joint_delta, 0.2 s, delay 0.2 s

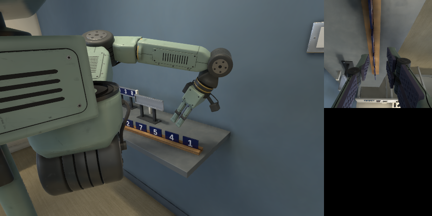R joints -67 114 87 120 80 110 24, 598 151 132, -14 52 -84, -97 -25 0, 30. Torso joints 618. Base. Camera 169 -273 403, 59 73 -35, 77 -64 -4

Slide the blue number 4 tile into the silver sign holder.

R494497503501510494506500 B500500500
